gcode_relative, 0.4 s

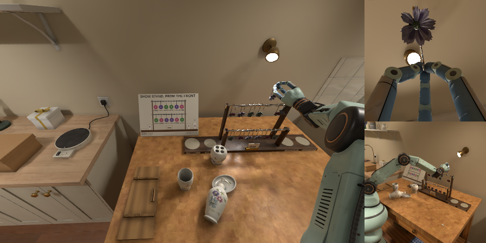R 731 -340 390, 99 12 12, -17 79 59, 0, tips 0 -9 147, 6 3 147, -6 3 147. Base. Camera 55 207 684, 79 -3 -61, -4 -100 0

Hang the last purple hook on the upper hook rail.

G91 G1 X-0.9 Y0.3 Z-44.3
